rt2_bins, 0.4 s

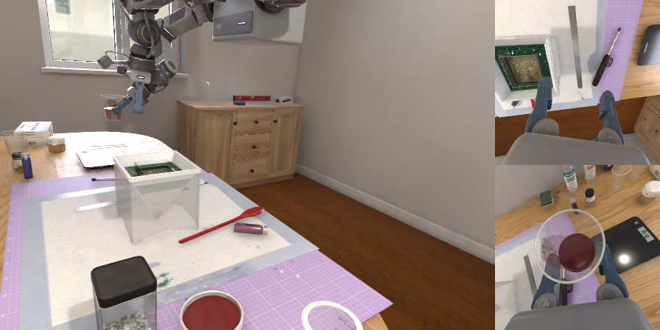R 378 -227 987, 76 -9 -65, -12 -99 0, 54. L 355 53 1042, 9 -13 -99, -21 -97 11, 72. Base. Camera 499 898 1166, -47 -82 -31, -88 47 7

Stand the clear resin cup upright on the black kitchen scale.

0 141 71 94 128 127 121 66 128 128 128 128 128 128 0 128 128 128
